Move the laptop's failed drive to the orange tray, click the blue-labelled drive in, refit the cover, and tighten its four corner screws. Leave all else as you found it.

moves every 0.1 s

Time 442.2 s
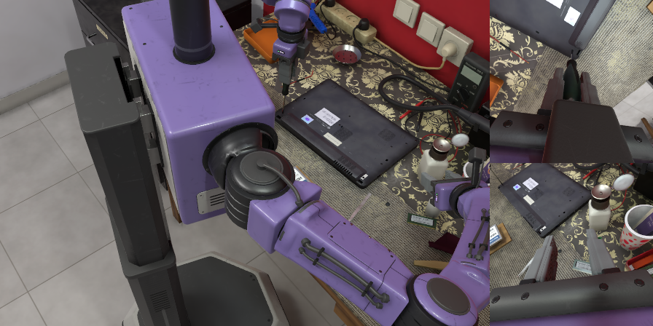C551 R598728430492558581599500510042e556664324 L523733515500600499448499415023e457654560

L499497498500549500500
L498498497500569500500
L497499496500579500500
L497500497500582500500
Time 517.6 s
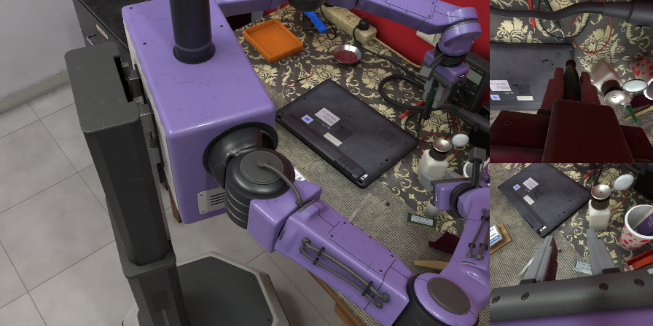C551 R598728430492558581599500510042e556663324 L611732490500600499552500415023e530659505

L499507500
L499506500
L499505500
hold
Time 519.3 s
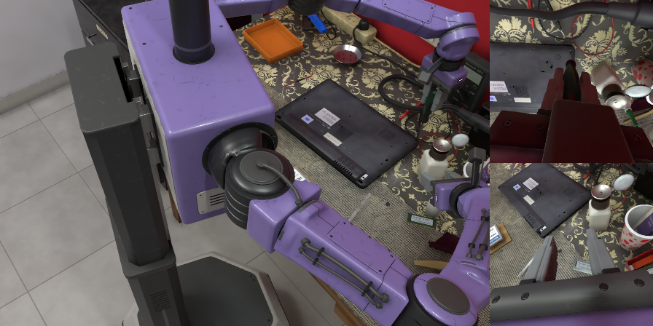C551 R598728430492557581599500510042e556663324 L610734490500600500557500418023e530660504

R500500500 L497501503500433500500
L496501503500423500500
L496501502499419500500
L496501501500418500500
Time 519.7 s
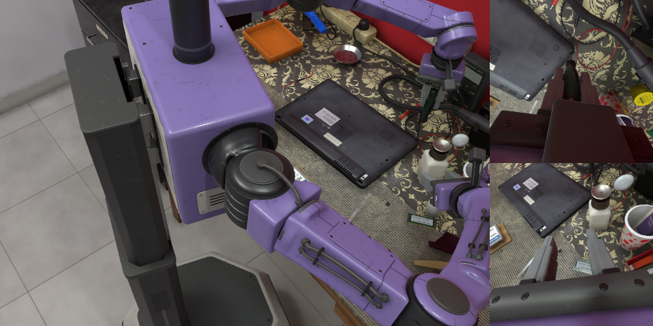C551 R598728430492557581599500510042e556663324 L609734491500600500597500478023e529659507

L496502500500418500500
L496501499500417500500
L496502498500417500500
L496502497500417500500
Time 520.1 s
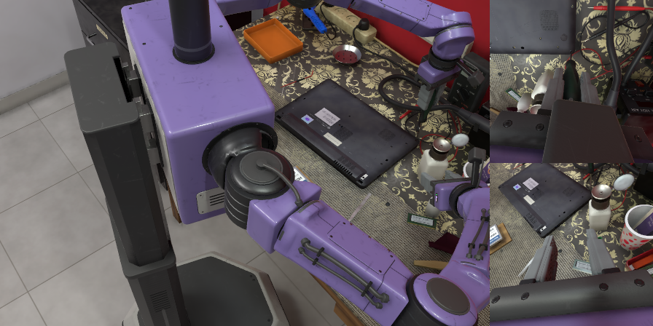C551 R598728430492557581599500510042e556663324 L608734491500600500579500561023e529659509

L497502497499418500500
L498502496500418500500
L499502496500418500500
L500502495500417500500
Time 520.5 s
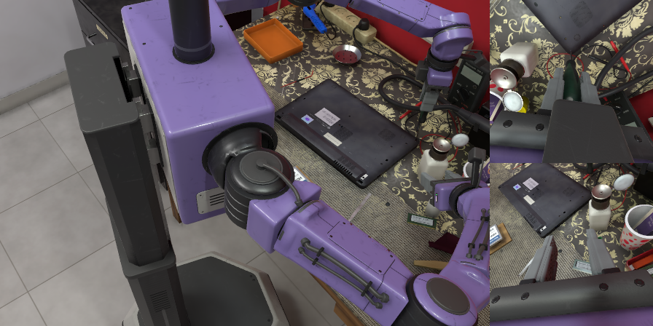C551 R598728430492557581599500510042e556663324 L607734490500600500504500600023e528658510

L501502495500417500500
L502502495500417500500
L503502496500418500500
L504502497500418500500
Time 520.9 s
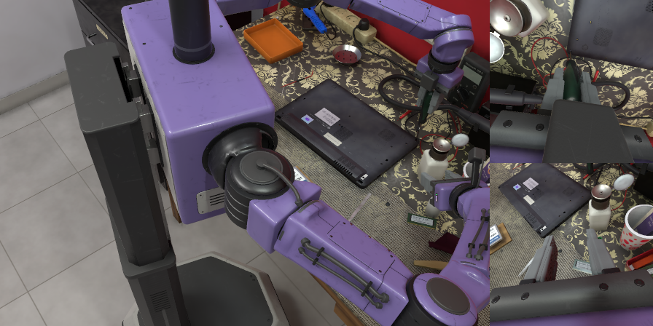C551 R598728430492557581599500510042e556663324 L608734488500600500426500567023e529659509

L505502498500418500500
L505502499500417500500e503502491
L505502500500417500500
L505502501500417500500
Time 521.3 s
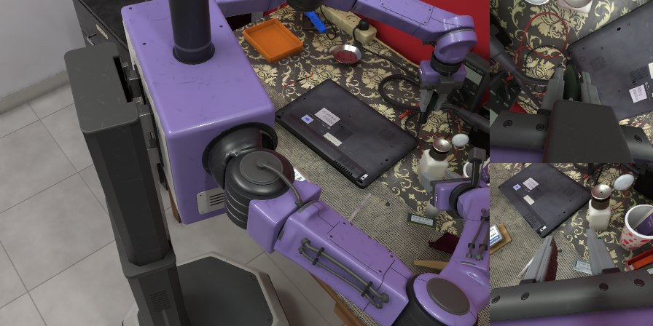C551 R598728430492557581599500510042e556663324 L609734488500600500401500486023e529660507

L505502502500418500500
L505502503500418500500
L504502504500418500500
L503502504500421500500
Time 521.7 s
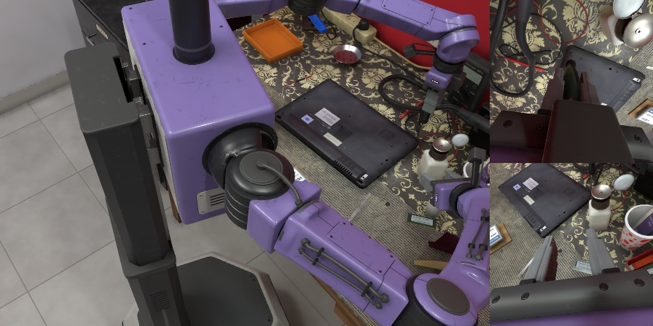C551 R598728430492557581599500510042e556663324 L610734488500600500438500421023e530661504

L502502503500441500500
hold
hold
hold
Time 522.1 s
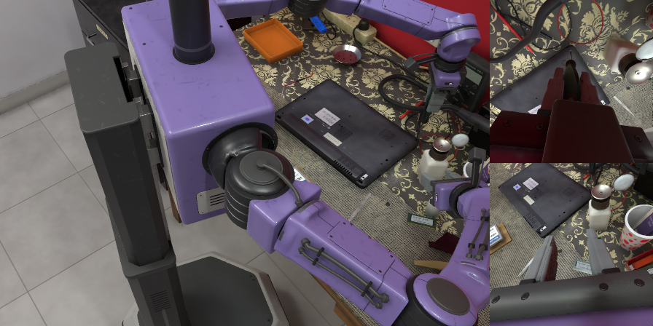C551 R598728430492557581599500510042e556663324 L611734489500600500495500400023e530661504

hold
hold
hold
L500499500
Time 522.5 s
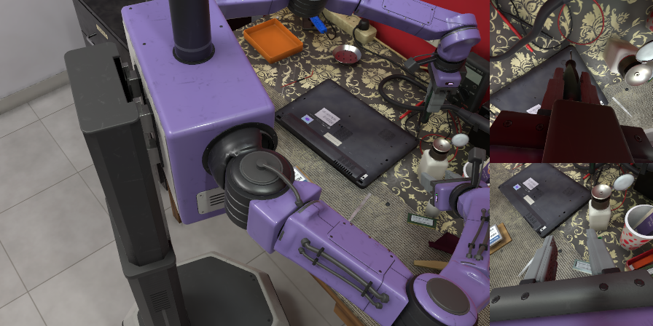C551 R598728430492557581599500510042e556663324 L611734489500600500496500400023e530661504

L500497500499504500500
L500496499499525500500
L499496498499549500500
L498498497500569499500
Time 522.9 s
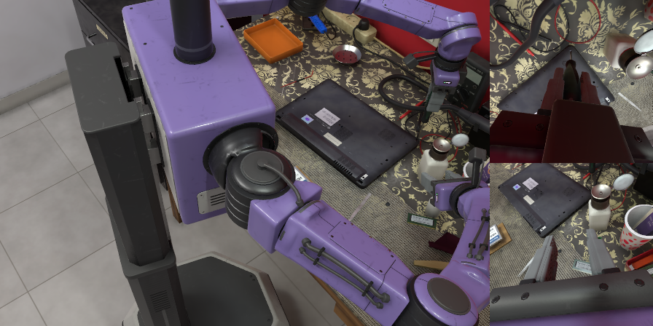C551 R598728430492558581599500510042e556664324 L611733489500600499477499403023e530661504

L496499497500578499500
L496500497500581499500
L495499498500583500500
L495499499500583500500
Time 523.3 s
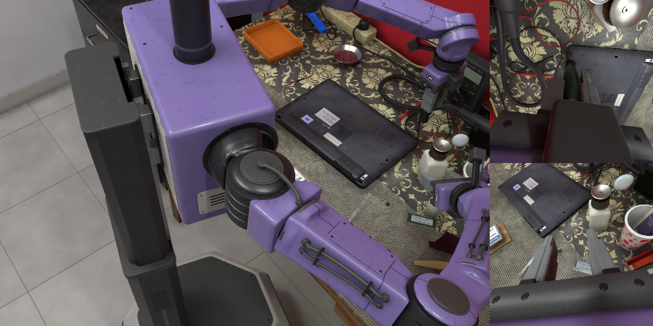C551 R598728430492557581599500510042e556663324 L610733488500600499418499443023e530660506

L495499500500584500500
L495500501500583499500
L495500502500584499500
L496500504500583499500
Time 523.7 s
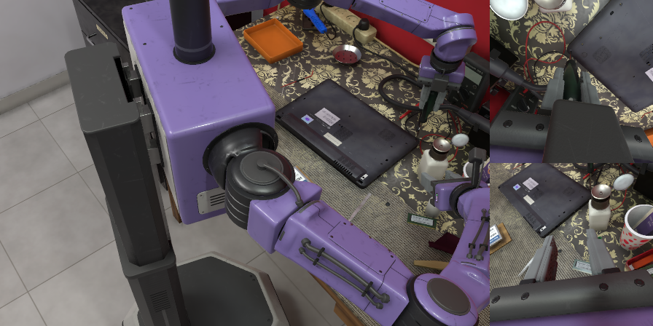C551 R598728430492557581599500510042e556663324 L608733488500600500407500538023e529659508

L497500504500584500500
L498500505500584500500
L499500505499584500500
L500499505499584499500
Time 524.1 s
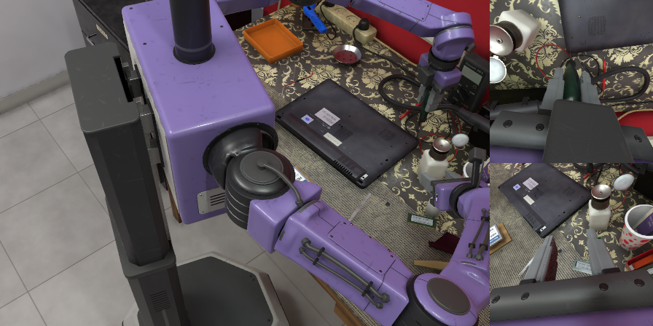C551 R598728430492557581599500510042e556664324 L607733490499600500472500596023e529658510

L501499505499583499500
L502499504500584499500
L503500503500584499500
L504500502500584500500
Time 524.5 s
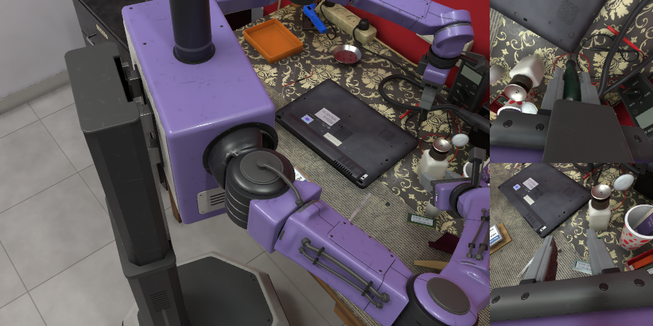C551 R598728430492558581599500510042e556663324 L608733491500600499557501582023e528658510

L504500502500584500500
L505500501500583500500
L505500501500584499500
L504500499500584499500
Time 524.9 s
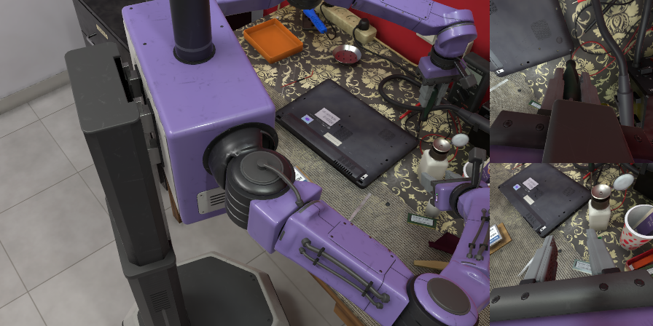C551 R598728430492558581599500510042e556663324 L609733492499600500598501519023e529659507

L504500498500584499500
L503500497500584500500
L503500496500579500500
L502499497500559500500
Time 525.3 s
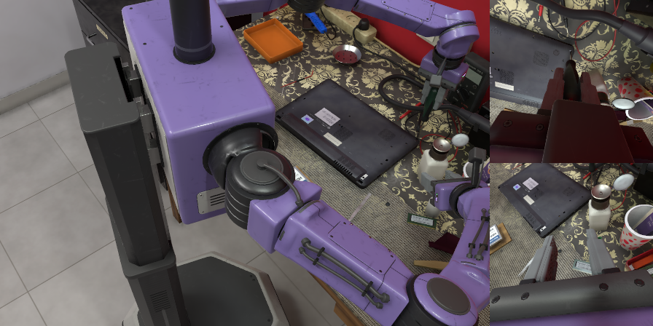C551 R598728430492558581599500510042e556663324 L610733491500600500569500428023e530660505

L501499498500535500500
hold
hold
hold
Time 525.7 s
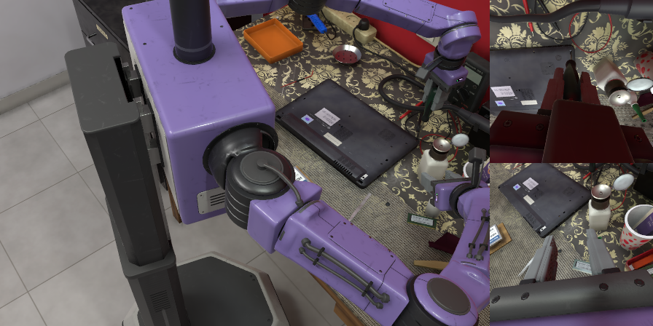C551 R598728430492557581599500510042e556663324 L611733490500600500545500411023e530660504

hold
L500501500
hold
L499503501
L499503501500496500500
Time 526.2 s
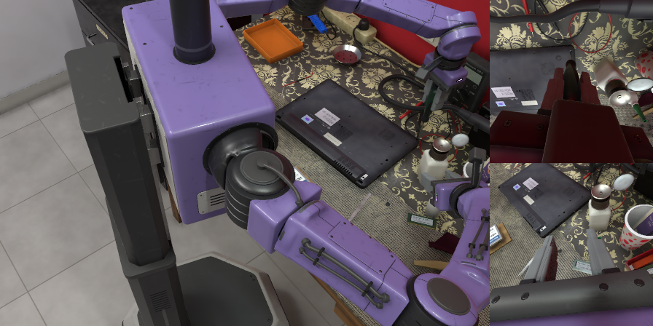C551 R598728430492557581599500510042e556663324 L611734490500600500544500410023e530660504

L499503502500476500500
L498502503500452500500
L497502503500432500500
L496502503500422500500
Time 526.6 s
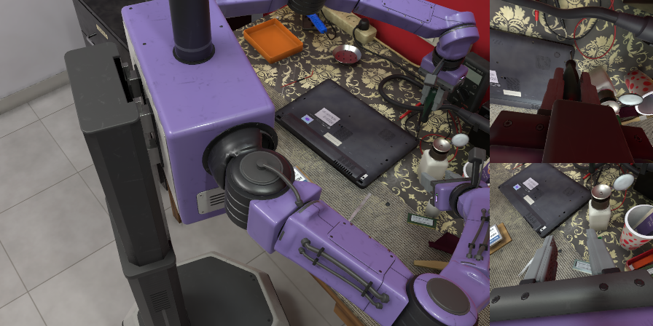C551 R598728430492557581599500510042e556663324 L610734491500600500567500426023e530660505

L496502502500418501500
L496502501500417501500
L495502500500416501500
Re500500500 L495502499500416500500e498494508
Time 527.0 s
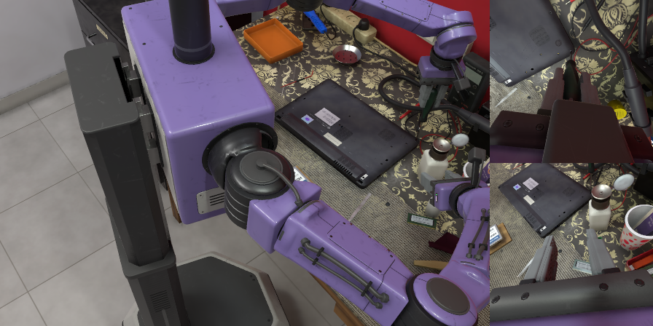C551 R598728430492557581599500510042e556664324 L609734492499600500599501514023e529660508

L495502498500416500500
L496502497500416500500
L497502497500416500500
L498502496500416500500
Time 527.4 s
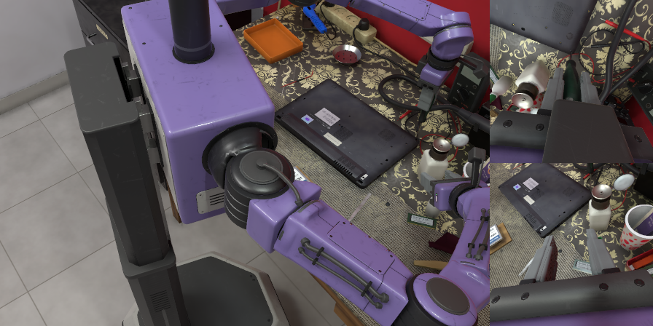C551 R598728430492558581599500510042e556663324 L607734491500600500551500586023e529658509

L499502496500416500500
L500502495500416500500
L501502495500416500500
L503502495500416500500
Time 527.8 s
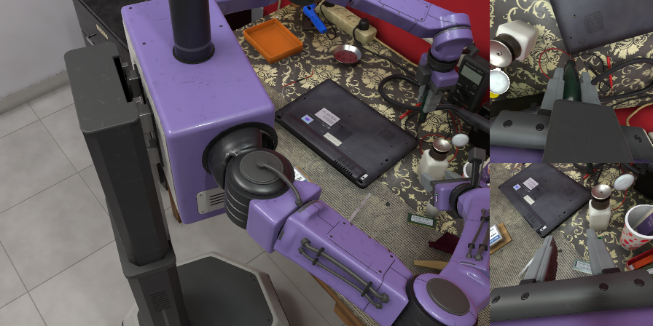C551 R598728430492557581599500510042e556664324 L607734489500600499466500594023e528658510

L504502496500416501500
L504502497500416501500
L505502498500416500500
L505502499501416500500
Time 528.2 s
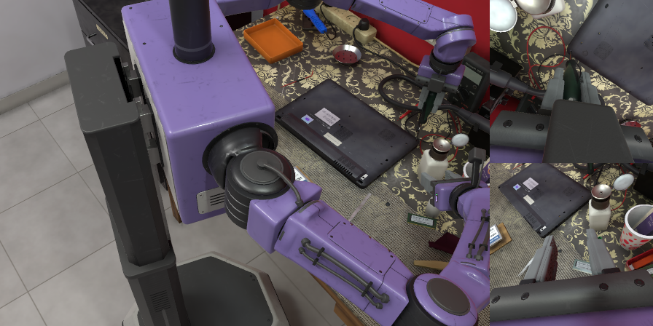C551 R598728430492557581599500510042e556663324 L608734488499600499405500532023e529659508

L505502500500416500500
L505502501500416500500
L505502502500416500500
L505502503500416501500
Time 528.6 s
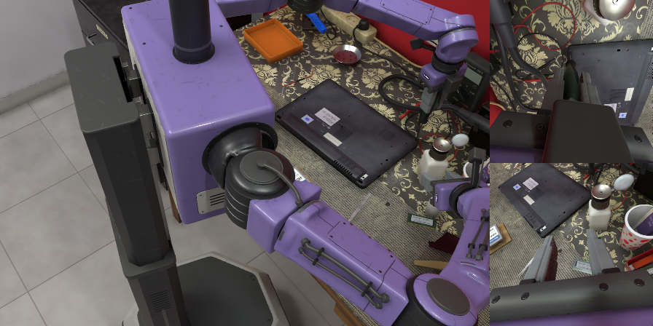C551 R598728430492557581599500510042e556663324 L610734488500600499415499447023e530660506

L504502504500416501500
L503502504500420501500
L502502503500441500500
L501502502500465500500
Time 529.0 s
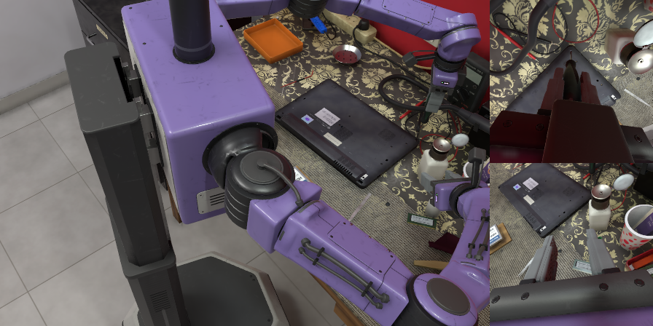C551 R598728430492557581599500510042e556663324 L611734489499600499483499401023e530662504

hold
hold
hold
hold
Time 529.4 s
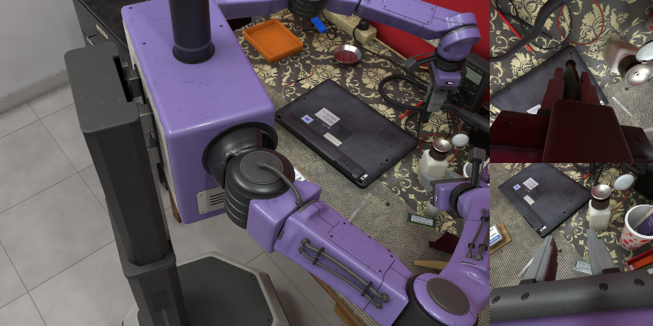C551 R598728430492557581599500510042e556663324 L611734490500600499496499400023e530662504

hold
L500500500
L500497500500504500500
L500497499500525500500
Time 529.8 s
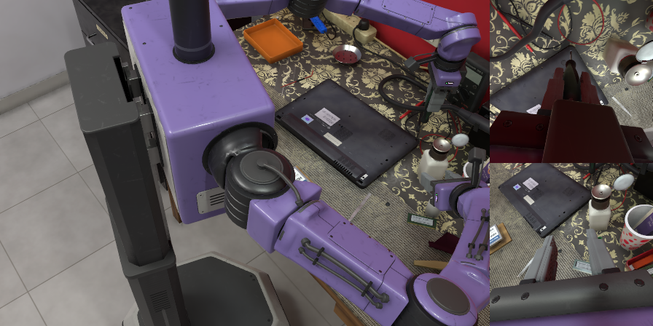C551 R598728430492557581599500510042e556664324 L611734490500600499496499400023e530662504

L499497497500549500500
L497498496500569499500
L496499496500578499500
L496499497500582499500
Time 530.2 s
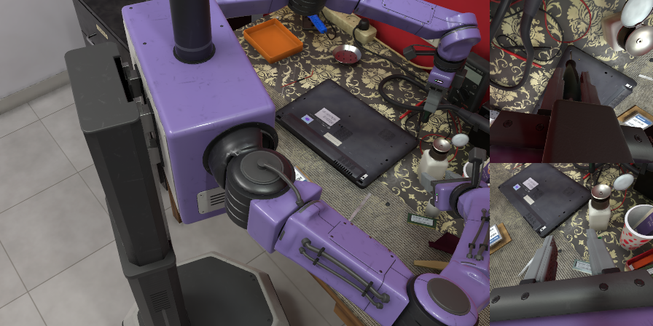C551 R598728430492557581599500510042e556663324 L610733489500600499449499414023e530661505

L496500498500583500500
L495500499500583500500
L495500500500583500500
L495499501500583499500
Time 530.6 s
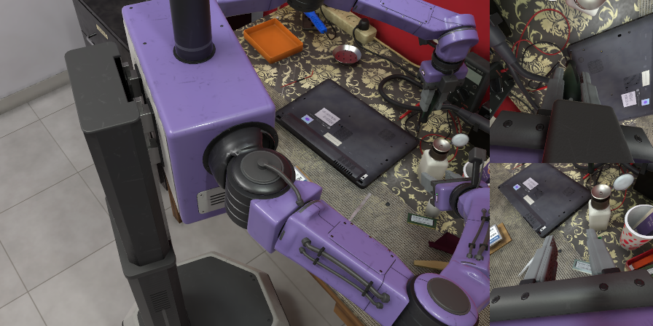C551 R598728430492557581599500510042e556663324 L609733488499600500401499484023e529659507

L495499502499583499500
L496499503499584500500
L496500504500584500500
L498500505500584499500
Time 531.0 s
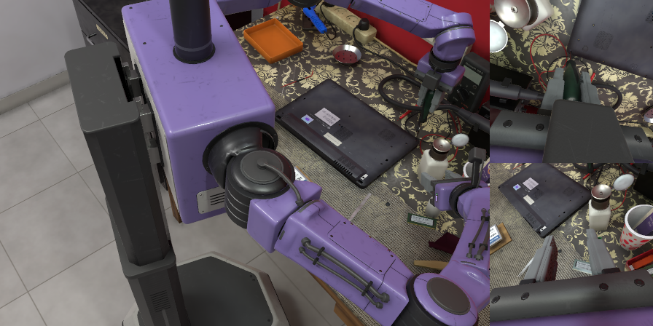C551 R598728430492558581599500510042e556663324 L608733489500600499425500566023e529658509

L499500505500583499500
L500500505500584499500
L501499505500584500500
L502499505500584500500
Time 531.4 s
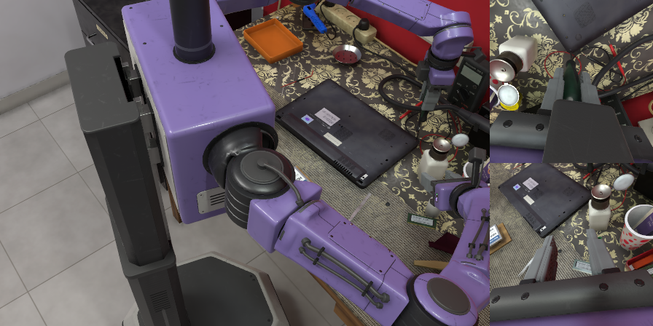C551 R598728430492558581599500510042e556663324 L607733490500600500504500600023e528658510

L503499504500583500500
L503500503499583500500
L504500502499583499500
L504500501499584499500
